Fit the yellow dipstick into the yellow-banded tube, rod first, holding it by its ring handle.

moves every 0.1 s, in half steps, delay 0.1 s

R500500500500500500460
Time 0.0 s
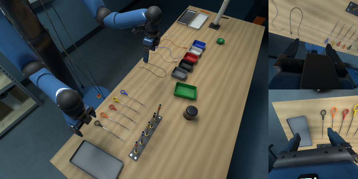C556 R441667312500600500544500590094e382627363 L519647410500600500456500410094e454612450

R502504511498500498460
R507508526497500495460
R511514545496502491460
R514520560494502489468
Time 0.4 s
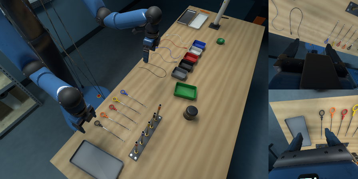C556 R443669316503600498545500589069e381628365 L519647409500600500456500410094e454612450

R515524575493502486500
R515528589491504484500
R516530596491504484500
R517530594493502484500
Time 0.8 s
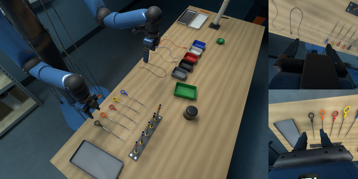C556 R446675334513599492547501588045e371631376 L519647410500600500456500410094e454612450

R517532594493502484500
R517534592492504482500
R519538590492504482500
R522542589492502482500
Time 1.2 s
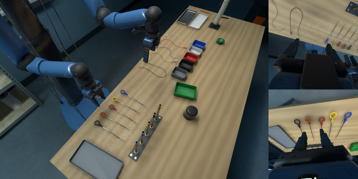C556 R450682354525596485549501587045e360633383 L519647410500600500456500410094e454612450

R525550583492502482500
R529558576492502482500
R532558560492502482500
R530556543493502484500
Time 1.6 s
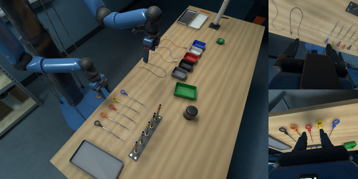C556 R456694372537590477551501586045e355633384 L519647410500600500456500410094e454612450

R525546528494502489500
R519532516498502491500
R511518506499500496500
R503508503 L498498500
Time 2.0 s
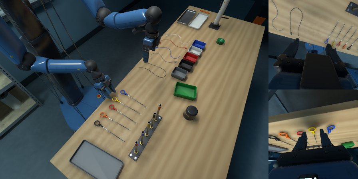C556 R461703377543586473552500585045e358633385 L519647410500600500456500410094e454612450

hold
R500498500
hold
hold
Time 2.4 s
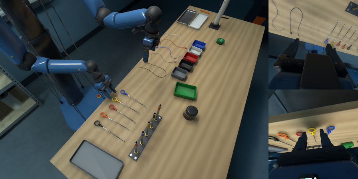C556 R461703378544586473552500585045e359633385 L519647410500600500456500410094e454612450

R509508488
R519518478
R519524479
R516526485
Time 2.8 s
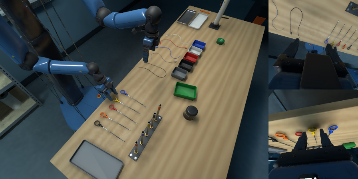C556 R464706374544586473552500585045e361633385 L519647410500600500456500410094e454612450

R512520492
R507514495
hold
R500502500
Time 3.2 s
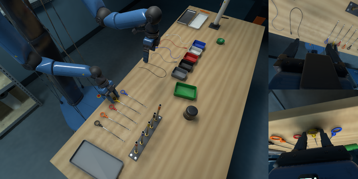C556 R466710373544586473552500585045e365633385 L519647409500600500456500410094e454612450

R500500500500502498460
R500500500500502498460
R498500500500500500460
hold
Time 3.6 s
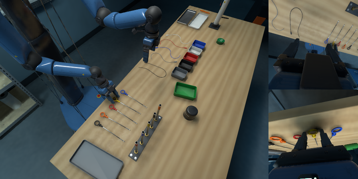C556 R466710373544586473553500585045e365633385 L519647410500600500456500410094e454612450

R500500500500500500461
hold
hold
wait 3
R500480500
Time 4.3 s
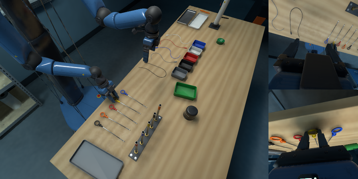C556 R466710373544586473553500585031e365633385 L519647410500600500456500410094e454612450

R500458500504504501500
R500440498511510498500
R503426495515516497500
R506414491521520496500
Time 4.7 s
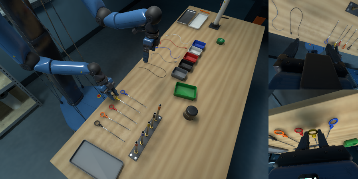C556 R467700372543587476557495582031e363633385 L519647410500600500456500410094e454612450

R507410487525524497500
R510412484525526497500
R514414483526526495500
R514418483528526496500
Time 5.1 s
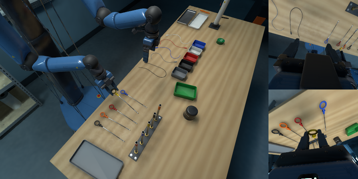C556 R468680369542589484570479568031e363633384 L519647410500600500456500410094e454612450

R514420481528526496500
R515422477527526498500
R518424475525526497500
R520426476526528495500
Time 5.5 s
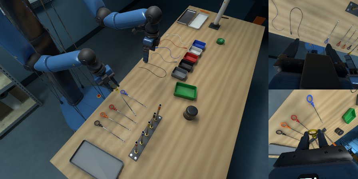C556 R471663365543590495581464546031e370632382 L519647410500600500456500410094e454612450

R520430474528526496500
R522432472528526496500
R523432470526526495500
R523434470525526497500
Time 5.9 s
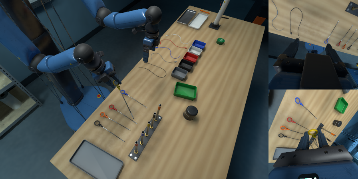C556 R476647359546589505587454520031e379630378 L519647410500600500456500410094e454612450

R525438471527526498500
R527442469528526496500
R526444467526526495500
R526444465526526495500
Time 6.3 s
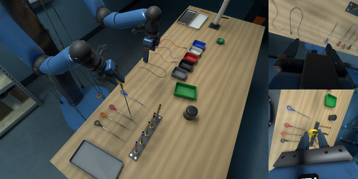C556 R482634352550586513587450492031e389626371 L519647410500600500456500410094e454612450

R528448465526526495500
R530452466526526495500
R530456466528526496500
R530458466528526496500
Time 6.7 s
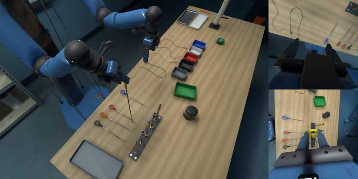C556 R488622344556581519581452465031e396621364 L519647409500600500456500410094e454612450

R528460463526526495500
R530464464526526495500
R530470464526526495500
R530474464526526493500
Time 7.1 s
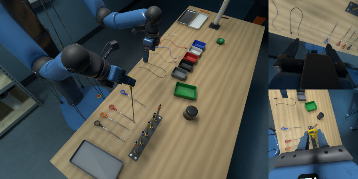C556 R495614336563574523570460441031e401617357 L519647409500600500456500410094e454612450

R530476464526526493500
R530480464526526495500
R530484466528526496500
R530488466528526496500
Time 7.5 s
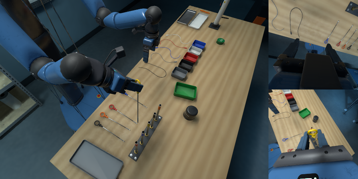C556 R502610327570567525555472421031e404613352 L519647409500600500456500410094e454612450

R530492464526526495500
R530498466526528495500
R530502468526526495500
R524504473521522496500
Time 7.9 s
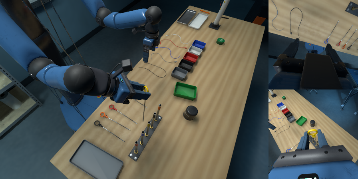C556 R509609320577559523536488407031e406610349 L519647409500600500456500410094e454612450

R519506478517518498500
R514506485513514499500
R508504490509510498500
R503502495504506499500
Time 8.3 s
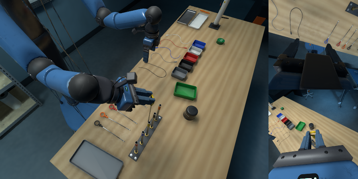C556 R513610315581555520524500403011e406609347 L519647409500600500456500410094e454612450

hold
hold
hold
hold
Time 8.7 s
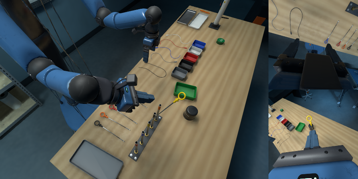C556 R513610314581555519523501403000e406609347 L519647409500600500456500410094e454612450

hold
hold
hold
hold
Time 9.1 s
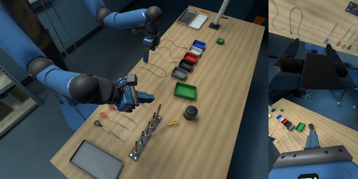C556 R513611314581555519523501403000e406609347 L519647409500600500456500410094e454612450

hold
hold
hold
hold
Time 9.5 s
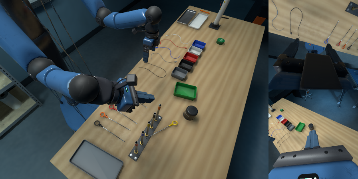C556 R513611315581555519523501403000e406609347 L519647409500600500456500410094e454612450

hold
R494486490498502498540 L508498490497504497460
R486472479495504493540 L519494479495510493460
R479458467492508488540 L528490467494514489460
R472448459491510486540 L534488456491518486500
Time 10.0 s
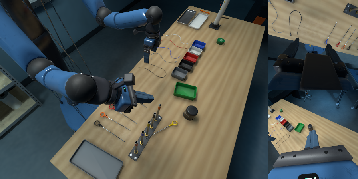C556 R512608312583553517521499402000e405609347 L521646407502600498452499412093e455611449

R463436453489510485540 L542484448487524483460
R457430452485512483540 L545482442488526481460
R453426453483512482540 L548478439488526479500
R450426456485512483540 L546474438488526479500
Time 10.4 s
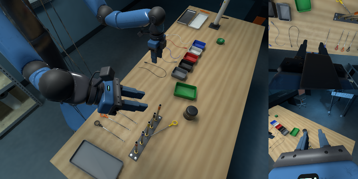C556 R504594302590544505512488401042e401611344 L530643396513599489438499421035e458606445

R445426461485512483537 L544472438489526477500
R442428465483512482500 L542470437489524477500
R439426470483512484500 L540466437489524477500
R436426474483514484500 L540462437489526475500
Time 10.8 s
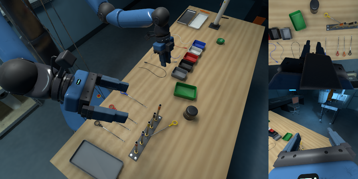C556 R492578293595531492500475403093e396613342 L540637382525594477424504435024e461601441

R435428480483514484500 L538460439489524473500
R432430483483512484500 L536458438489522473500
R429432489481512484500 L534456438491522474500
R430434493481512484500 L532452439491522474500
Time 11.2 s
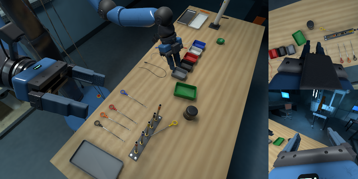C556 R477562289596518479487463408093e390614340 L548629368537586464415515449024e464595436

R437442497485510486500 L529450441492522472500
R449454501486508491500 L529448441492522472500
R463468502489506494500 L527444442492520472500
R477478503493504494500 L525442442492518470500
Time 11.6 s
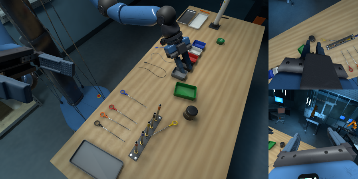C556 R463549288595505470476453415093e386615339 L555619355546575453412530462024e466588432

R487488501 L520440443493518468500
L520440447494518470500
L516446454495514474500
L510454463495510476500
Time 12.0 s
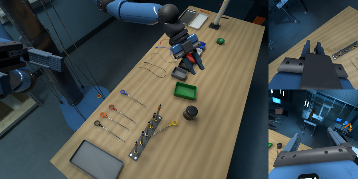C556 R459546288595502468473451417093e384616339 L560606342554561442417548472024e467580428

L505466475496506483500
L505476485498504489500
L501488494
L500496500
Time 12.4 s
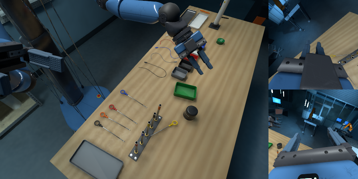C556 R459546288595502468473451417093e384616339 L562598336558552437422558476024e468576425

hold
R500500502500502500500
hold
hold
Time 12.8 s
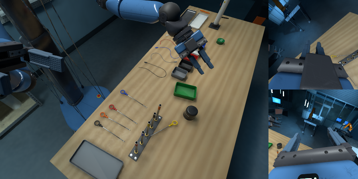C556 R459546288595502467473451417093e384616339 L562598336558551437423559476024e468576425

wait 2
L498500500
R500504500 L500506500
R500512500e500512498 L500512500e500514500
R500518500e501522496 L500518500e500526500
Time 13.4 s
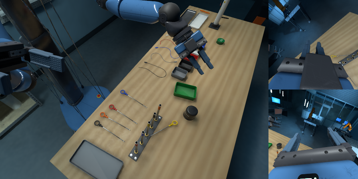C556 R459547288594502467472451417093e384616339 L562598336558551437423558476024e468576425

R500524500e501526496 L500524500e500530500
R500530500e500530500 L500528500e500532502
R500536500e498536500 L500536500e500538502
R498542500e498542502 L500542500e500542502
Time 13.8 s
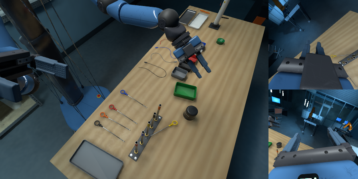C556 R460553288594502467472451417093e385622339 L562604336558551437423558476024e468582425

R498546500e497546503 L500546500e500544502
R500552502e494548507 L500550500e500546502
R500548502e497546505 L500548500e500546502
R500542500e500542502 L500544500e500546502
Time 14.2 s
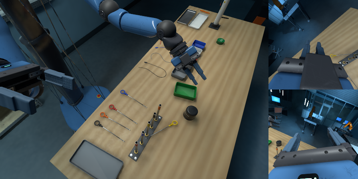C556 R459563288594502467472451417093e384632340 L562614336558551437423558476024e468592425

R500542500e498542500 L500542502e500544502
R500542500e498542502 L500542502e500544502
R500542502e498542502 L500540500e500542500
R500540502e500542500 L498540500e500542500
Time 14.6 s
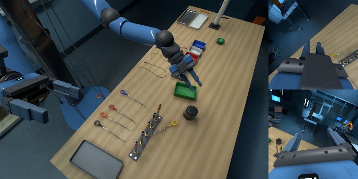C556 R460573288594502467472451417093e384642340 L562624336558551437423558476024e468602425

R500538500e500540498 L498538500e500544500
R498540500e500540498 L500540500e500542500
R498544500e498542500 L500542500e500542500
R500540500e500542500 L500540500e500544502
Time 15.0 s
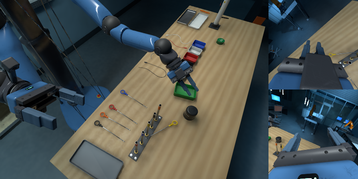C556 R459582288594502467472451417093e384651340 L562634336558551437423558476024e468611425

R500540500e500542500 L500540500e500544502
R500540502e500542500 L500540500e500544502
R500542502e500542500 L500542500e500544502
R500544500e498544502 L500544500e500544502
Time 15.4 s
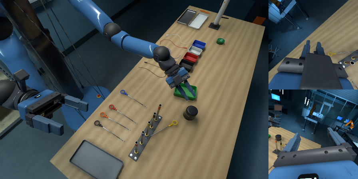C556 R459592288594502467472451417093e384661340 L562643336558551437423558476024e468620425

R500542500e498542500 L500542500e500544502
R498542500e498542500 L500542502e500544502
R498540500e500542500 L500540502e500544502
R500542502e500542500 L500540500e500544500
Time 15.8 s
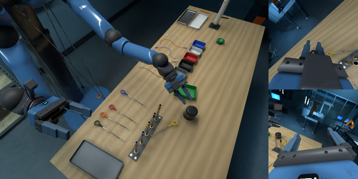C556 R459602288594502467472451417093e384670340 L562653336558551437423558476024e468630425

R500544502e500544502 L500542500e500544500
R500540500e500542498 L500542500e500544500
R500542500e500542500 L500544500e500544502
R500542500e500542500 L500540500e500544502
